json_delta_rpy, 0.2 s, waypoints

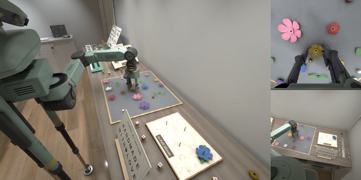R 646 136 894, 0 0 -100, -58 81 0, 45. Base. Camera 397 -567 1406, 29 76 -58, 92 -38 -4

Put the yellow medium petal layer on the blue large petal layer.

{"arm": {"position": {"x": -0.1, "y": 0.0, "z": 16.6}}, "base": {"forward": -0.1, "left": 0.1, "turn_left": 0.0}}
